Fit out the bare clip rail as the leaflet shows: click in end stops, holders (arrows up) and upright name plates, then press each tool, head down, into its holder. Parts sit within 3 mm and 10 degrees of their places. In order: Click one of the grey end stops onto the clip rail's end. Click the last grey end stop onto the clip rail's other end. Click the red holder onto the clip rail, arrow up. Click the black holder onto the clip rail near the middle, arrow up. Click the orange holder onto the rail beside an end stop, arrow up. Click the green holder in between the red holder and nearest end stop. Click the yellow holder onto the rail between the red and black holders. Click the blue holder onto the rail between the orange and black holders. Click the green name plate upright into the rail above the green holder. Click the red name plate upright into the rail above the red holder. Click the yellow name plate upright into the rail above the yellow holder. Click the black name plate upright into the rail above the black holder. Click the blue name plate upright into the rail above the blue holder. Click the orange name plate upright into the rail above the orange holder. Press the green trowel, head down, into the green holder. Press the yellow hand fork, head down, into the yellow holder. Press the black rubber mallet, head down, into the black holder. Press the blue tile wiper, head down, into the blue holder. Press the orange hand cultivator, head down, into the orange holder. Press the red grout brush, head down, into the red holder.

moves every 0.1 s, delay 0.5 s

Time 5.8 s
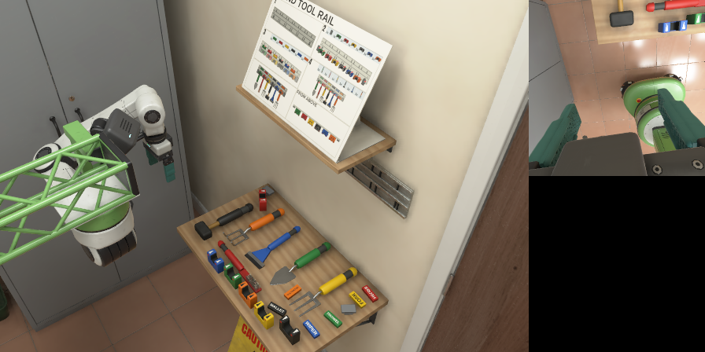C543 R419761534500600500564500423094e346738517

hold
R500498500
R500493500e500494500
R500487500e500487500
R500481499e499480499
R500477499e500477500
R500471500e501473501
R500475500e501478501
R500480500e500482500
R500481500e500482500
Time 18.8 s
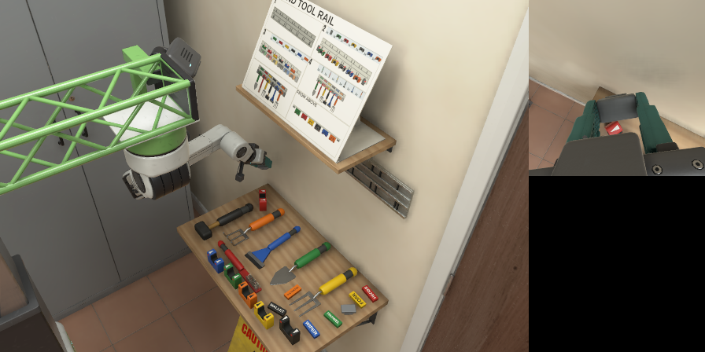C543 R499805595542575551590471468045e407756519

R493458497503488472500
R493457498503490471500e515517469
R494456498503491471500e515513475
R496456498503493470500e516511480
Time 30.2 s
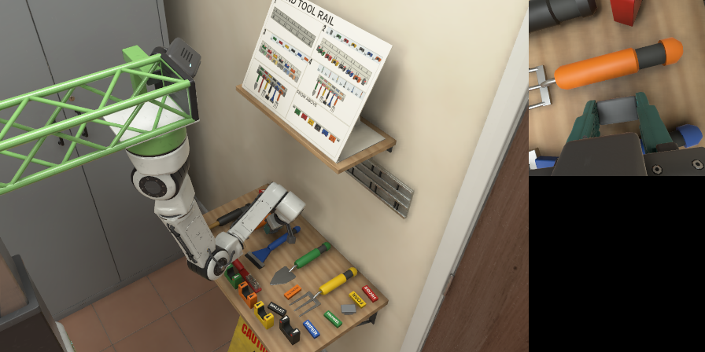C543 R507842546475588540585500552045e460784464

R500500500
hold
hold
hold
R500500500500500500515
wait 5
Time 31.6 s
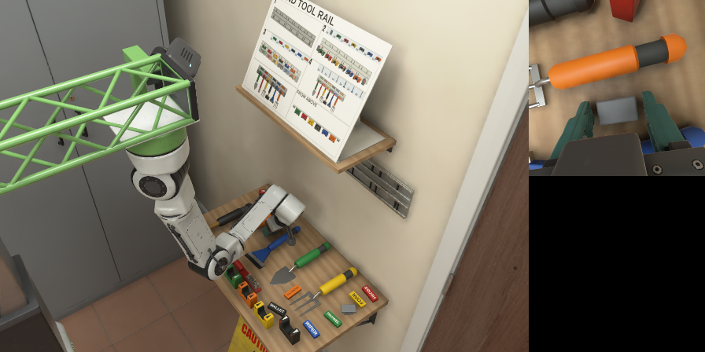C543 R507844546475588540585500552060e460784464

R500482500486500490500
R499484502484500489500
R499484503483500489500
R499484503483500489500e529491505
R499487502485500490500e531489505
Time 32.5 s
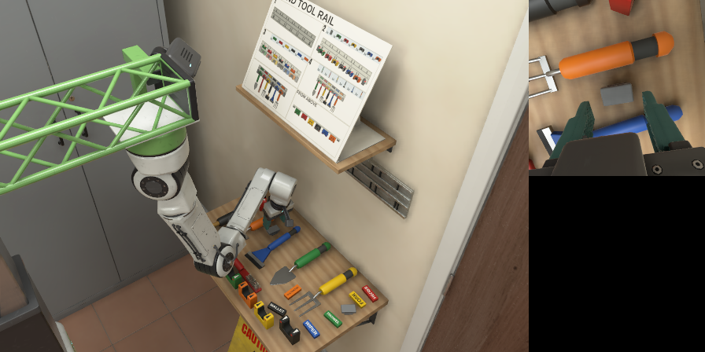C543 R508832545490598517585500552060e465782466

hold
hold
hold
R499501500
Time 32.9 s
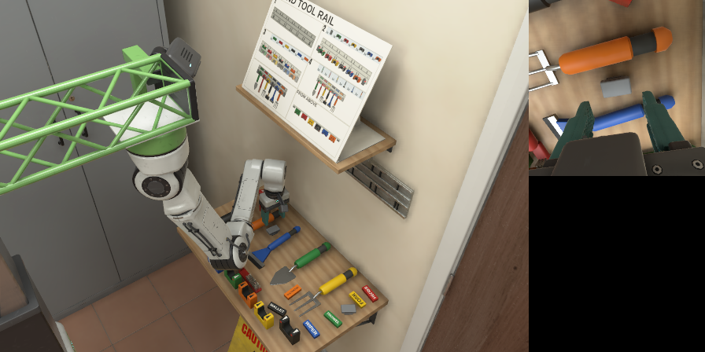C543 R508829546500600500586500552060e474779468

hold
R499500499
hold
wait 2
R500511500
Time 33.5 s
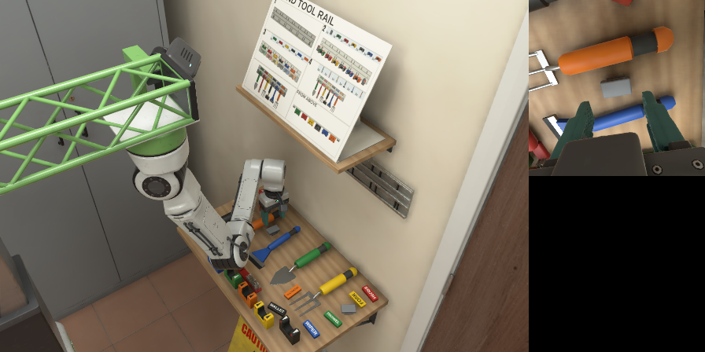C543 R508830546500600500585500552060e475779468

R500522500500500499500
R500528500
R500528500
R500523500
R500514500
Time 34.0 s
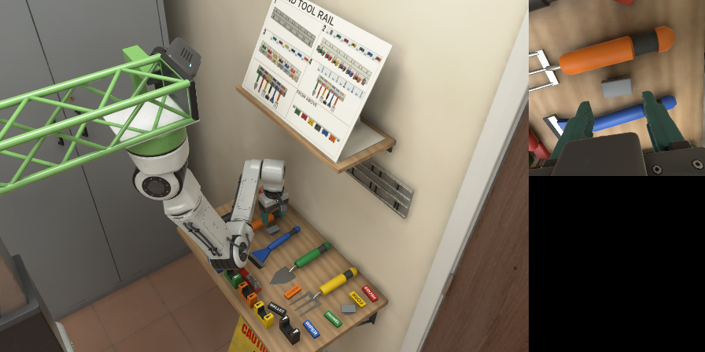C543 R508830545500600500585500552060e474779468

R500506500
hold
hold
hold
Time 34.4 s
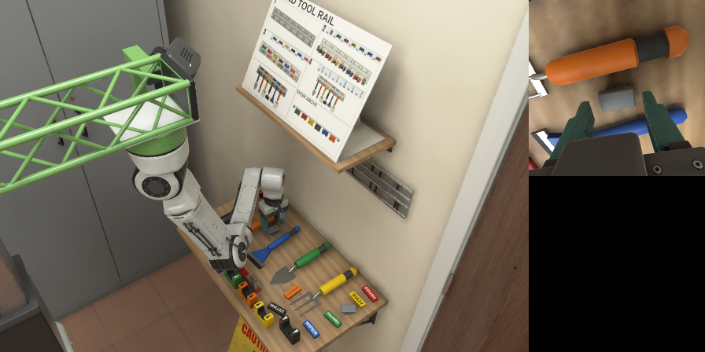C543 R508840545500600500585500552060e473779468

hold
R500500500500500500460
R500500500500500500460e498501502
R500499500500500500460e498501502
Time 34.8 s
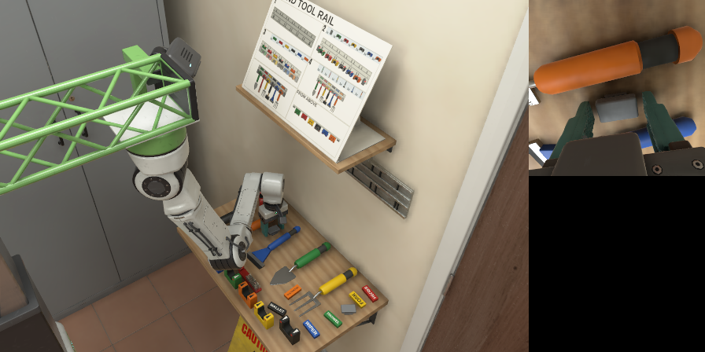C543 R508844545500600500585500552060e473779468

Re499500501
hold
R500500500500499500460
R500500500500499500460
R500500500500500500490
R500499500500500500490
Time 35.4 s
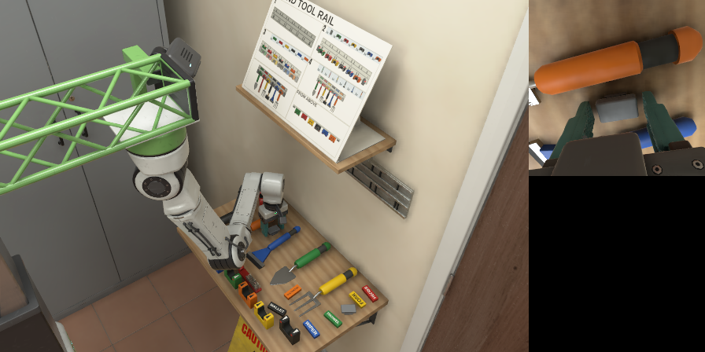C543 R508844545500600500586500552059e473779468

R500490500500500500490
R500479501501500499500
R499466503504500495500e490504495
R498458507508499490500e480508493
R497456511511498487500e476509493
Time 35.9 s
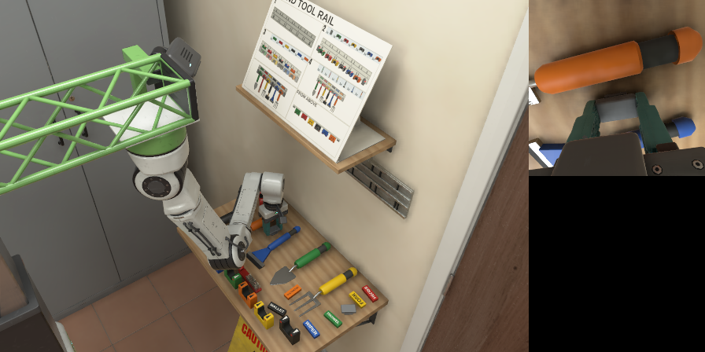C543 R508844545500600500585500552045e473779468

R496457513512498486500e475508495
R495460516512498486500e475507498
R493461517512498485500
R493463518512498485500
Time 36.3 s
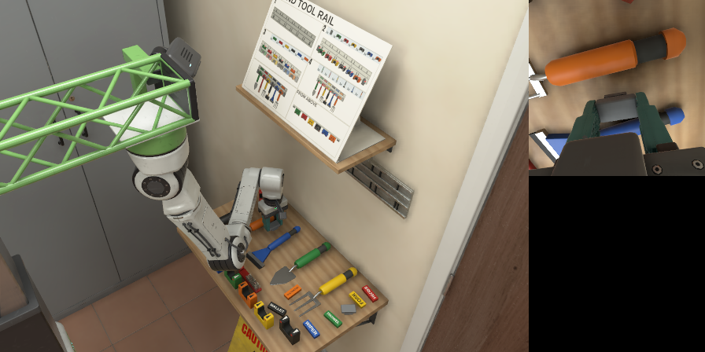C543 R508836546503600502585496553045e472780467

R493463518512499485500
R493464519512499485500e471503504
R493465519512498485500e463503508
R493465520512498485500
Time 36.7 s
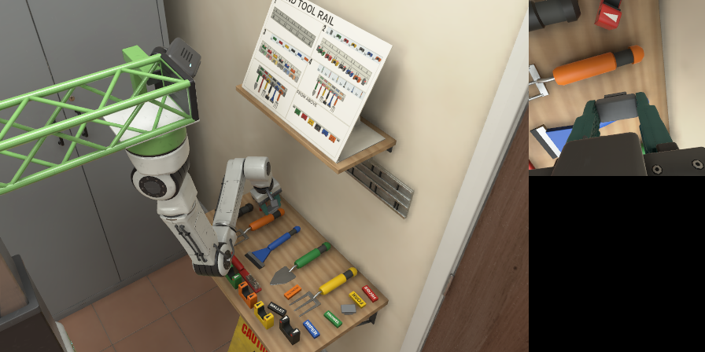C543 R506818551522596519580471552045e461783465

R493465520512499485500e458500511
R492465520512499484500e463498509
R492465520512499484500
R493466521512498484500
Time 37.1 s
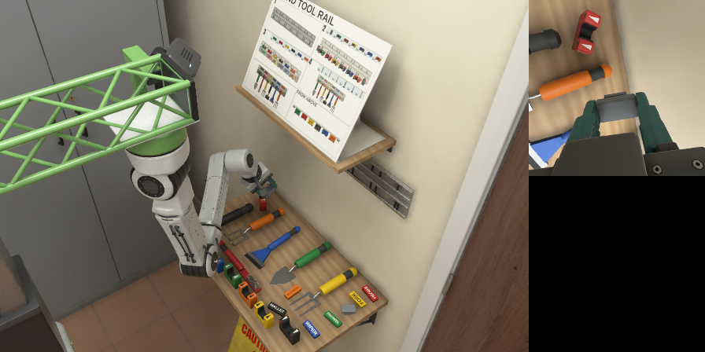C543 R504803559541584534570446547045e451785466

R493466522512498485500e492499503
R492465522511499485500e496499504
R493465522511500484500e491498508
R494464524512499484500e483497512
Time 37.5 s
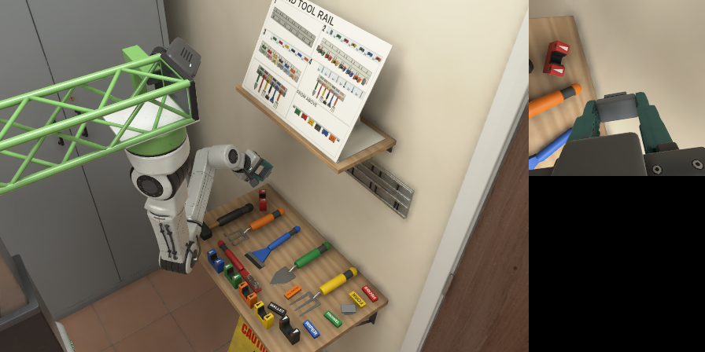C543 R501788567557567548556426537045e436785470

R494464525512499484500
R495464526512499485500
R496464528512499484500
R502465531512499484500
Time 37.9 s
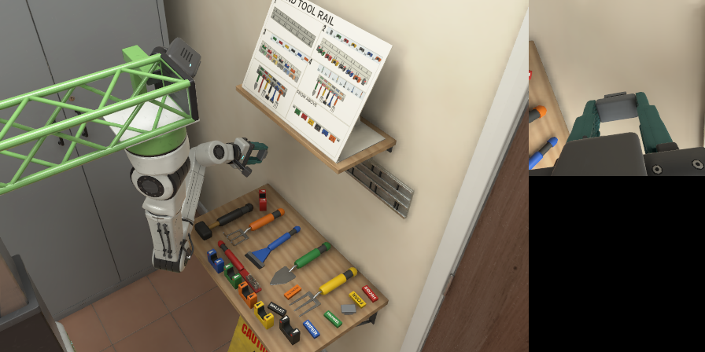C543 R498774575568544558537410525045e432785471

R508470532511499485500
R513481526508499490500
R514493517504499494500
R509499508
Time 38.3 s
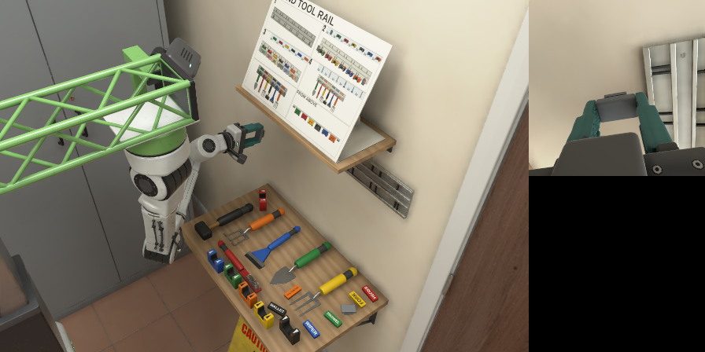C543 R496759585575518563515402510045e423783478

R503501503
hold
hold
hold
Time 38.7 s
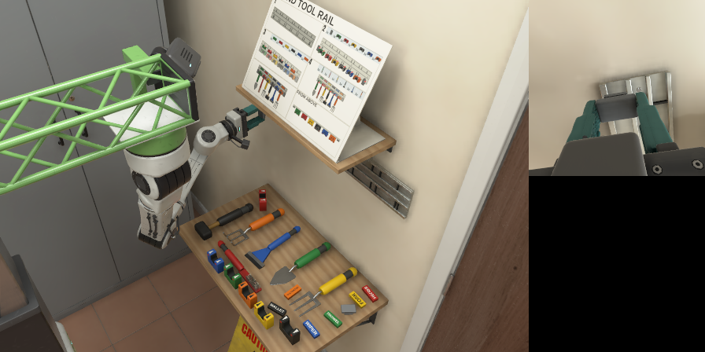C543 R499746597576494564495400496045e420778490

R501500501
R503500502
R505500503
R505500503
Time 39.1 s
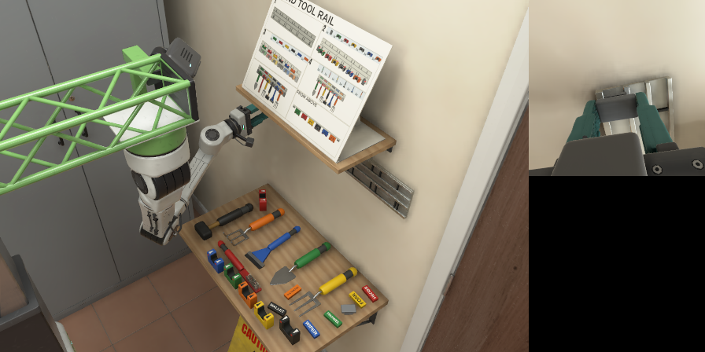C543 R501746600576491565493400495045e421778492

R505500503
R505500503
R505501501
R503502499e500500499
R503503498500501501500e496498501
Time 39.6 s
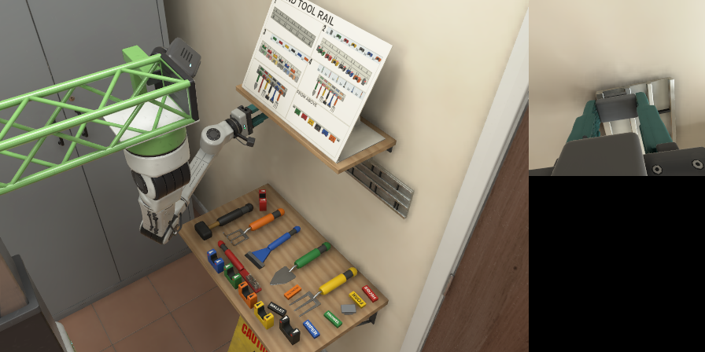C543 R502746600576492565493400495045e421778493

R502501499498505504500e487492511
R502501500496507506500
R502500501496506506500
R502500501497503504500
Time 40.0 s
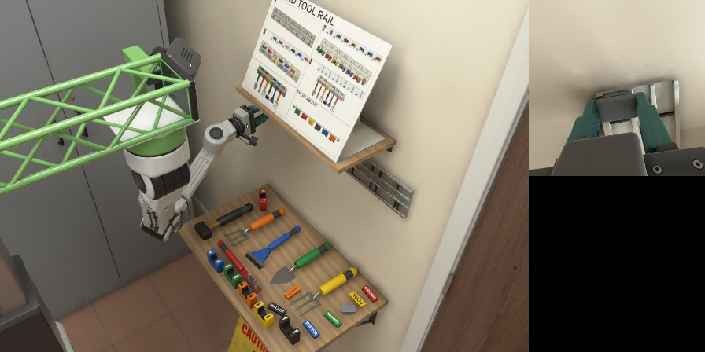C543 R504746602576492565493400495045e422777495

hold
R501500500500501500500
hold
hold
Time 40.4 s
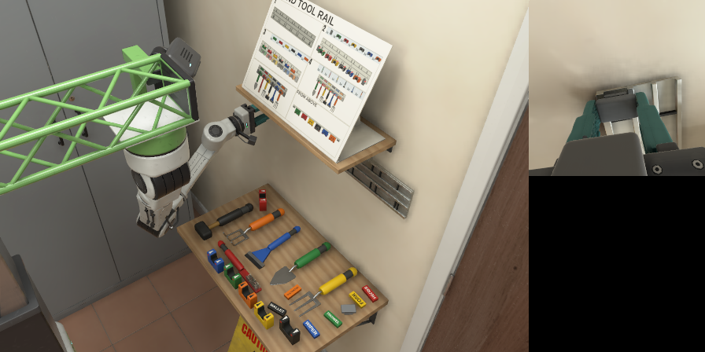C543 R505747601579496561497400498045e418774498

R503500501
R505500503
R506500504
R507500505
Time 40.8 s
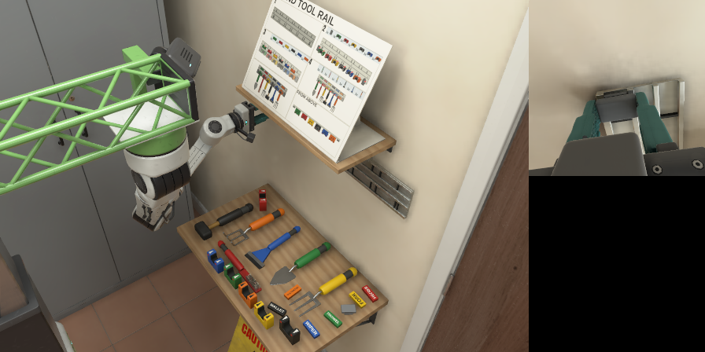C543 R505746602581500559500400500045e415772501

R507501505
hold
R504501502
R501501500
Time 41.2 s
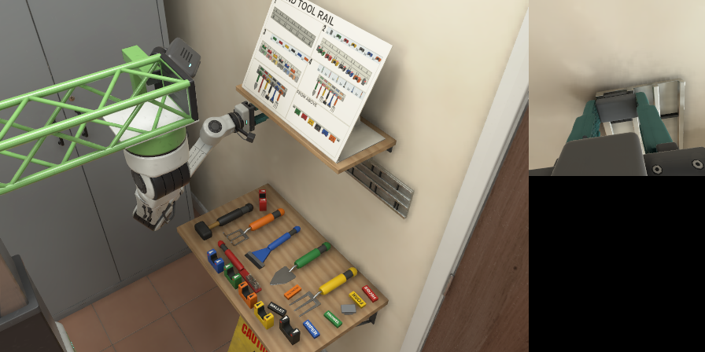C543 R506746602581500558500400500045e416772502

hold
hold
R500500500500500500500
hold
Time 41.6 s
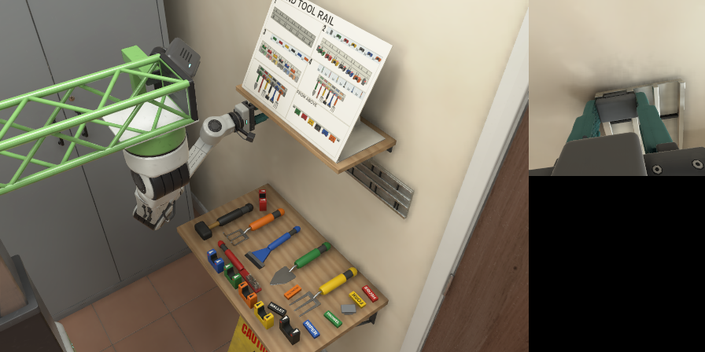C543 R506746602582500558500400500045e416772502

hold
hold
R500500500500500500500
hold
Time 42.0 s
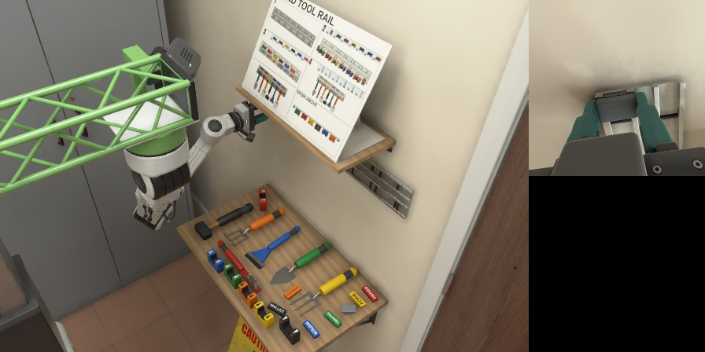C543 R506746602582500558500400500045e416772502

hold
hold
R500500500500500500513
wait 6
R495500494499499501500
R487502485498499501500
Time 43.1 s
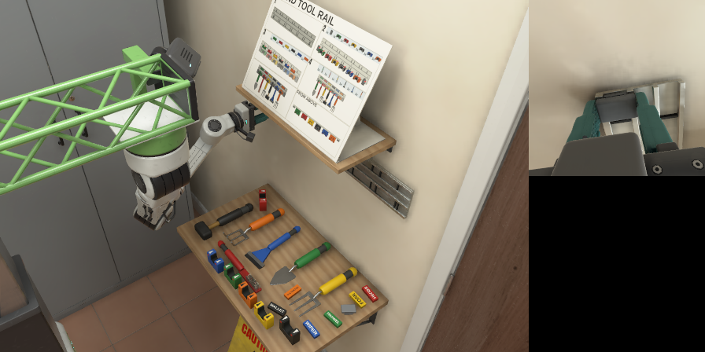C543 R506746602582500557500400500047e416772502

R489507472494499502500
R499515458490500504500
R510520450487500506500e509516463
R517522449485499506500e520517462
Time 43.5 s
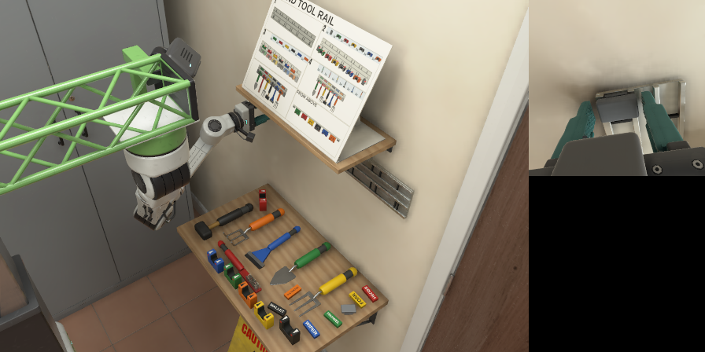C543 R506747602582500557500400500058e416772502

R520524451484498506500e531517462
R522524451484498507500e525513468
R523523452484498507500e508506479
R523524452483497507500e497501489
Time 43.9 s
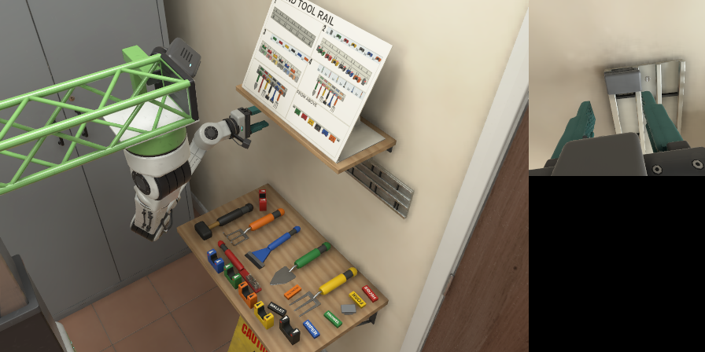C543 R502750591581507558503400508058e415777492

R524525452483497508500e498500493
R525525452483497508500e504501496
R525525453483496508500e511502497
R525525453483495508500e517503496
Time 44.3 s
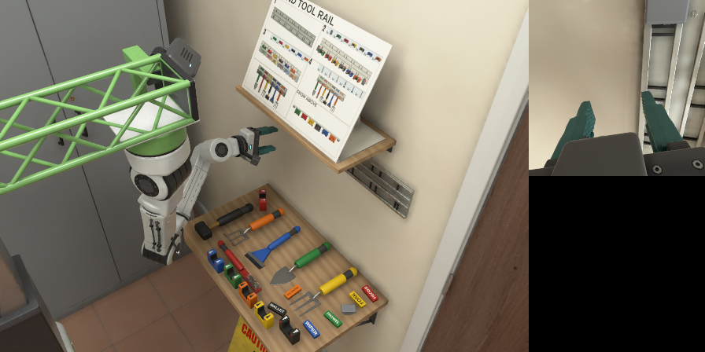C543 R510759570578526557511405529058e425783476

R526524453483494508500e523503495
R525525454484494509500e527504495
R525525454484494509500e530504493
R525525454484493509500
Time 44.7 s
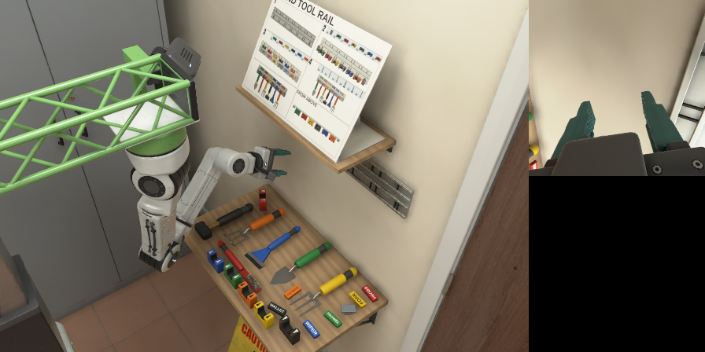C543 R520771548570550551520418553058e425784472

R525525454485492509500
R525525454485492510500
R525525455486492510500
R526525455486492510500
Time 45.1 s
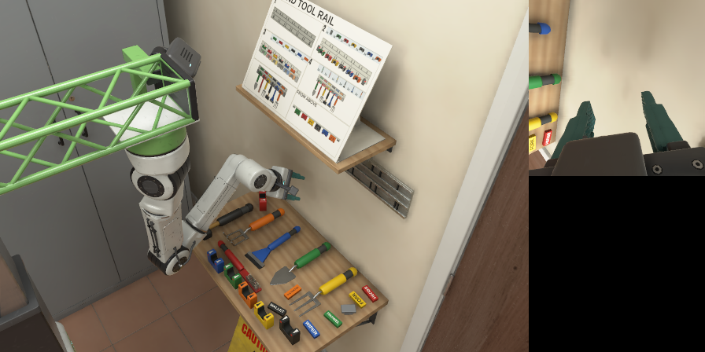C543 R530780531561566544523433570058e432785470

R525526455487492510500
R525526456487491510500
R525527456488491510500
R525527457489491510500e536487468
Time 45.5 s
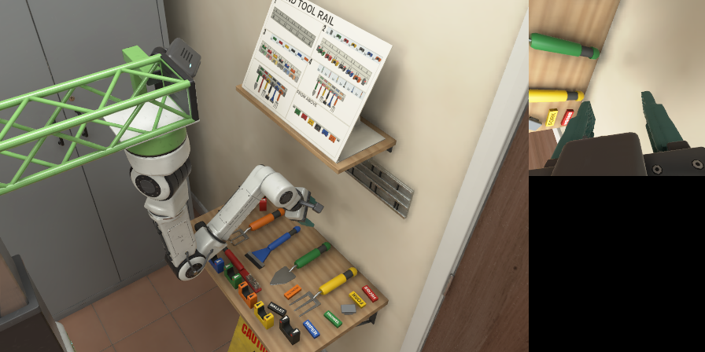C543 R540791512546582534522453586058e445786466

R524528457490492510500e535485466
R524529457490492510500e534483471
R523532461491492510500e533481473
R522535464491492510500e533479475
